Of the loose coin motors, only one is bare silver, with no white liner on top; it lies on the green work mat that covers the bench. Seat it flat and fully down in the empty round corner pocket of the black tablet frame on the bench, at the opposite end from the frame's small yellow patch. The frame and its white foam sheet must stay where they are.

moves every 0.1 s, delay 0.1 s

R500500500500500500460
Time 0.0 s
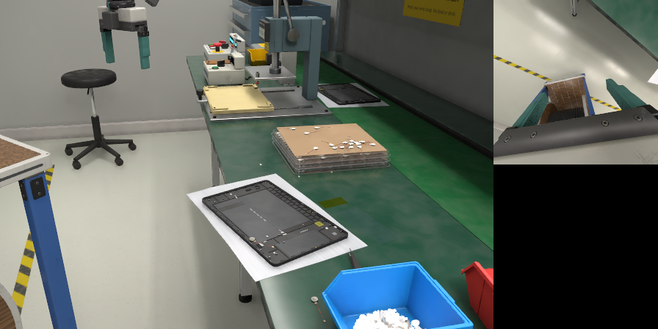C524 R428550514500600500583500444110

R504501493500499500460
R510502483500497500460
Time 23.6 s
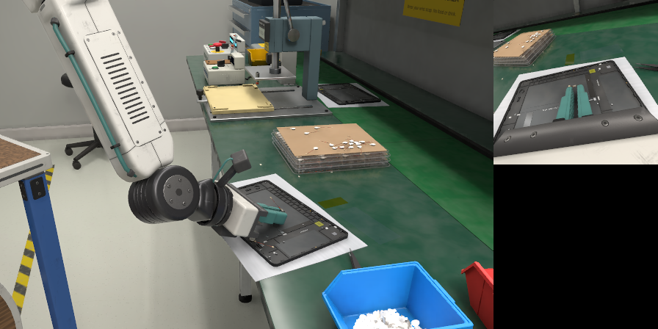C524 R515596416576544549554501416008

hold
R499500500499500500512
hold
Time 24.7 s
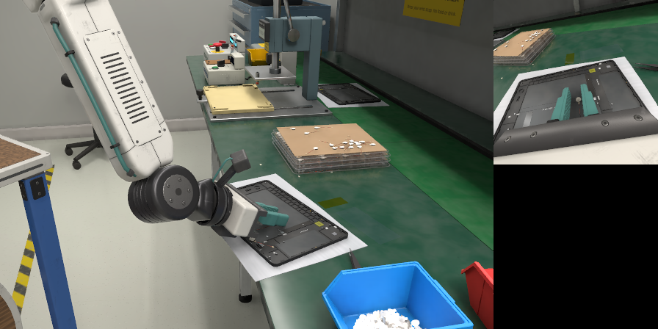C524 R515596416576544548554500416020

R500496500494500510500
R500495500492500513500
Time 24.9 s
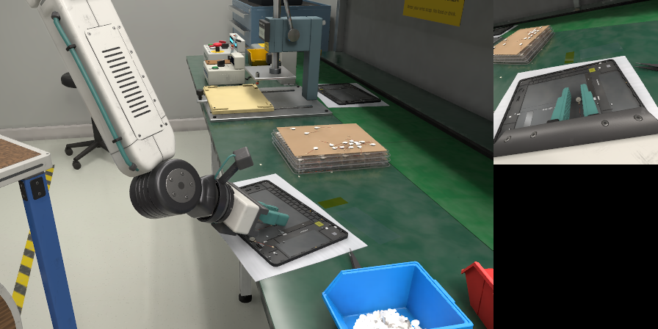C524 R515595416573549547554500416020

R500496500491500515500
R500496501490500516500
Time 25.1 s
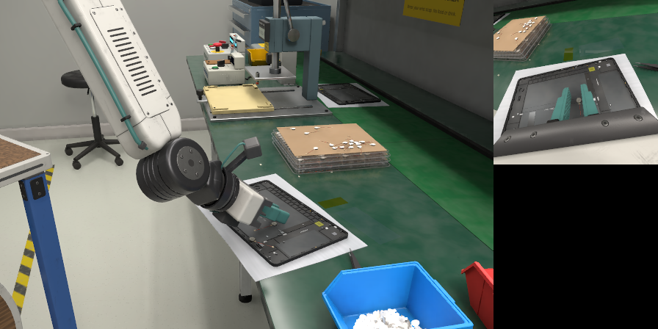C524 R515595416568559544554500416020

R500496501490500516500
R501496501490500517500
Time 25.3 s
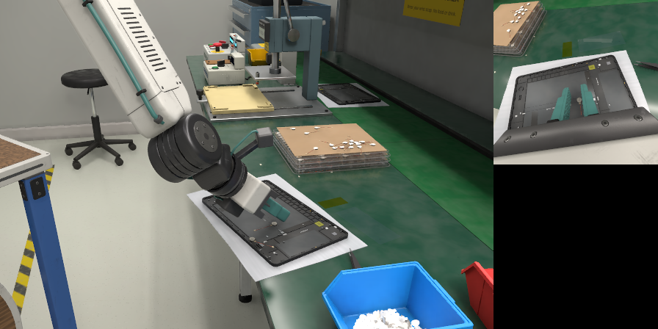C524 R515594416560570538554500416020

R501496500490500517500
R501496500490500516500
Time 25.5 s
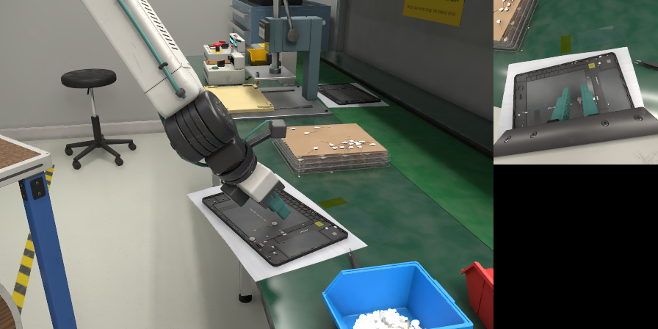C524 R515593416550580533554500416020

R500496500490500516500
R500496501490500516500
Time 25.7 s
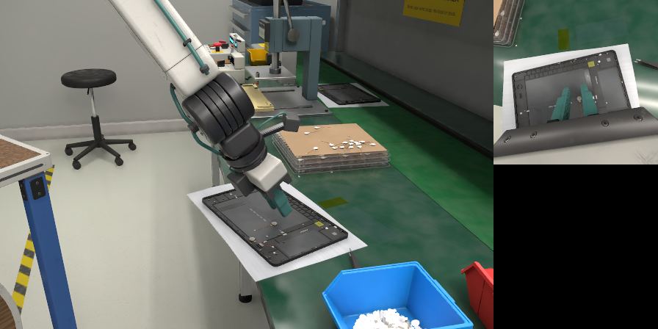C524 R516592416541587526554500416020

R501497501490501517500
R501497501490501517500
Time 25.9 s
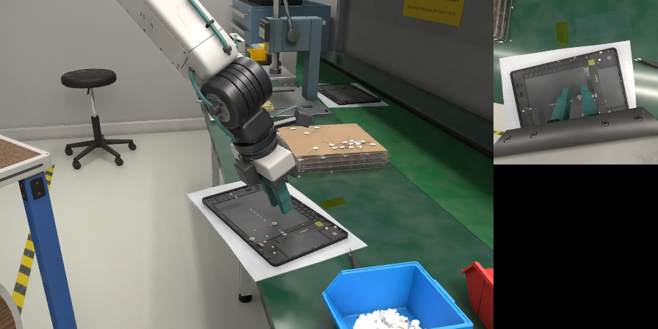C524 R516591416530593519554500416020

R501498501490500516500
R502499501491500515500
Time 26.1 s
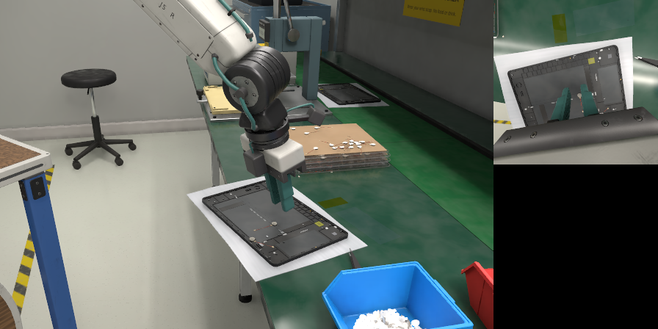C524 R516590416518598512554500416020

R503499502492500513500
R502499501494500509500
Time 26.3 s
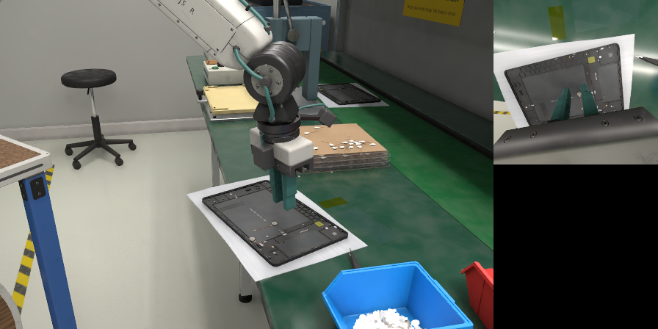C524 R517590417507600505554500416020

R501500501496500506500
hold
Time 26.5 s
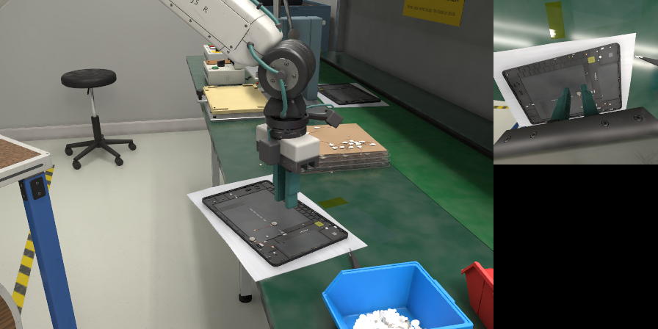C524 R517590417502600501554500416020

hold
hold
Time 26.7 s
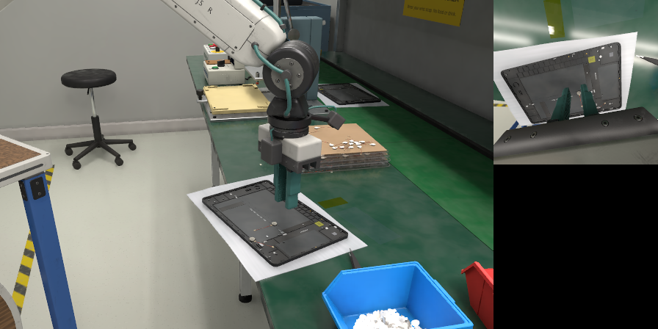C524 R517590417500600500554500416020

R500500500
R499500499500500500495
R495503497500501500500
R491507494
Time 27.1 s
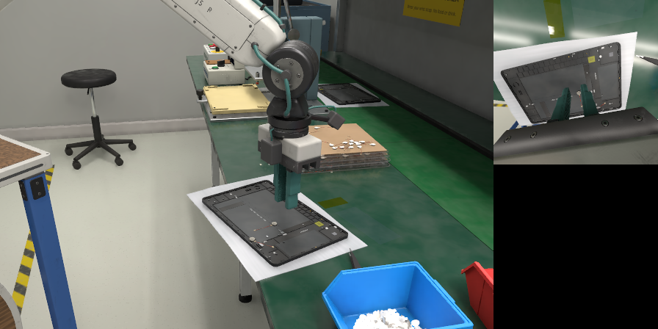C524 R517590417500600500554500416020

R489511492500502500500
R489513492500502500500
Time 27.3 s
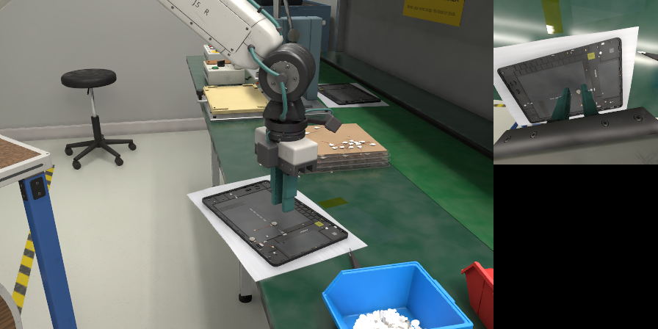C524 R515592416500600500553500415020

R492512495
R497510498500501500500
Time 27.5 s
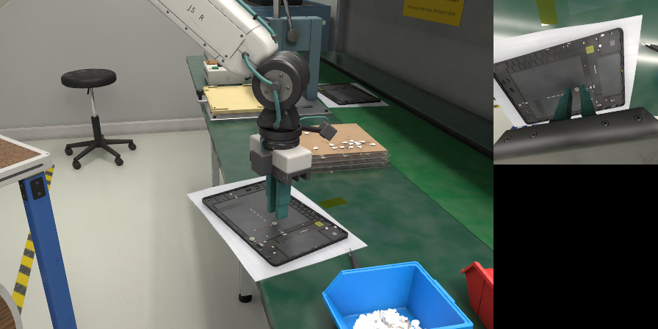C524 R513595414500600500552500414015

R499508500
R500505500
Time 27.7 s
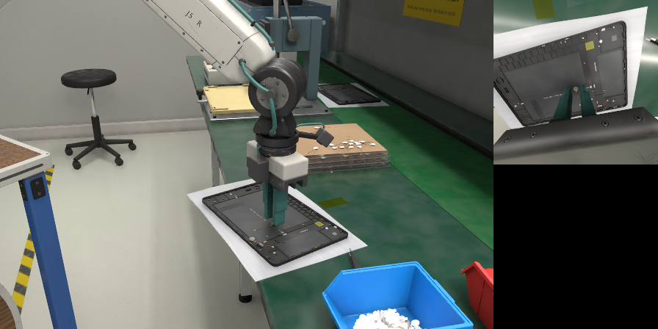C524 R512597413500600500551500414015

hold
R500501500
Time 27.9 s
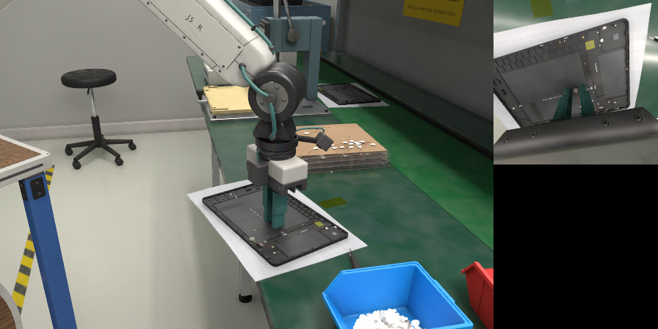C524 R512598413500600500551500414015

hold
hold
hold
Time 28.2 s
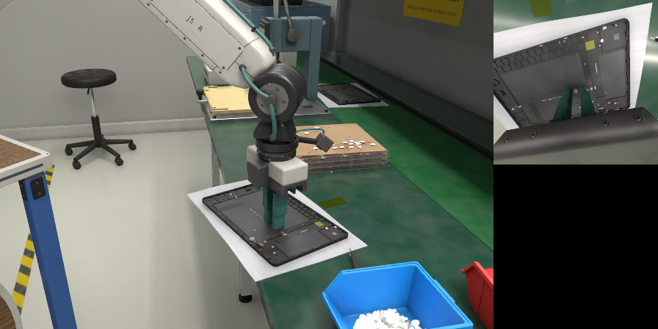C524 R512598413500600500551500414015

R500499500500500500493
hold
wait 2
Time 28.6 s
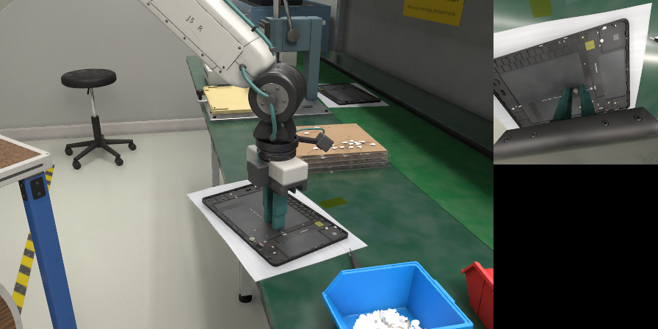C524 R512598413500600500551500414010

R499500500500500500497
hold
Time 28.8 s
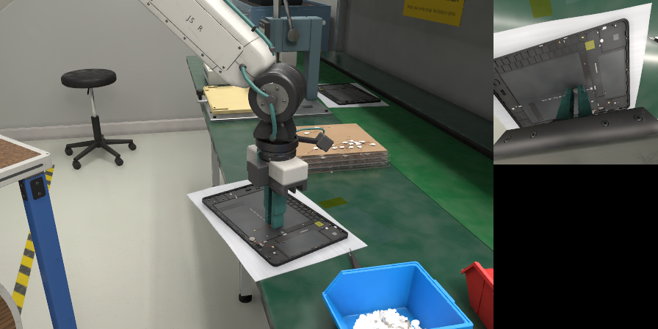C524 R512598413500600500551500414009

R500500500
hold
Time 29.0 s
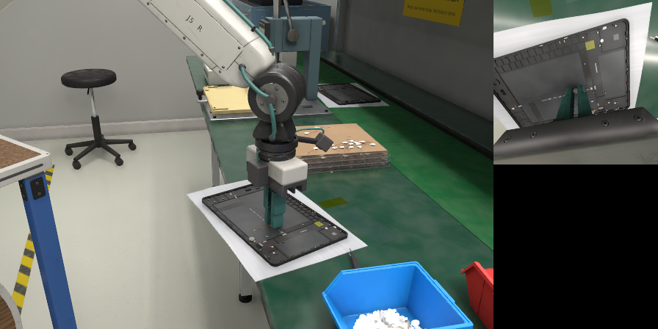C524 R512598413500600500551500414008

hold
hold
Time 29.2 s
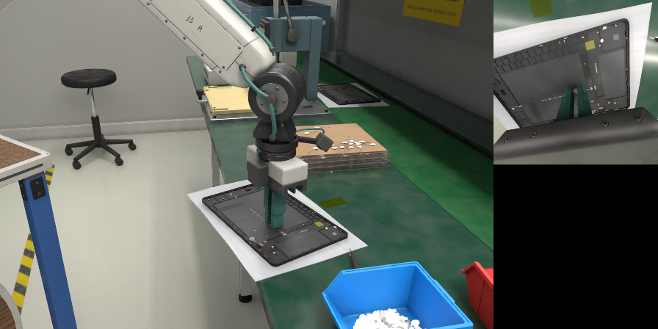C524 R512598413500600500551500414008

R500496500
R499492502
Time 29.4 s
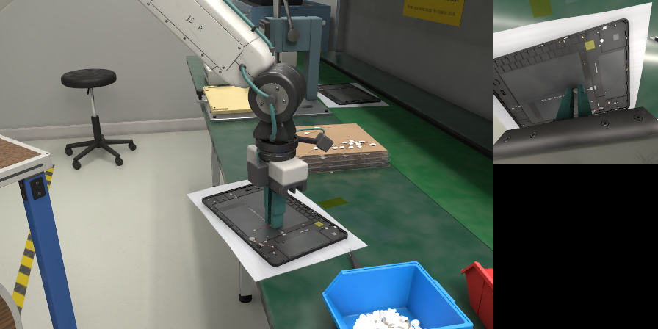C524 R512598413500600500551500414008

R498488510501500500500
R497487520501499501500
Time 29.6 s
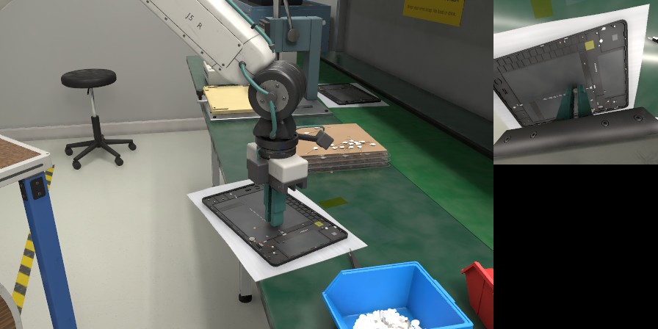C524 R512597414500600500551500414008

R494488532502499501500
R492491543502499501500
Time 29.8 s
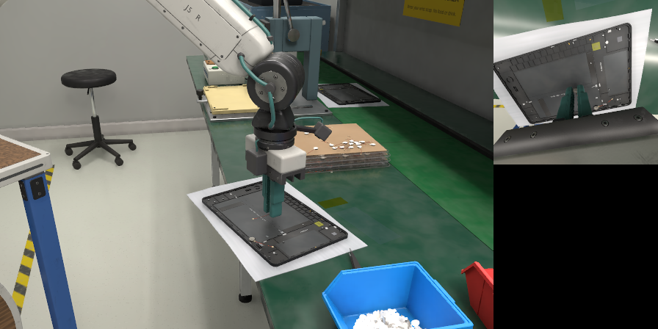C524 R511594418499600501551501414008

R491494548502499501500
R491498547502499502500
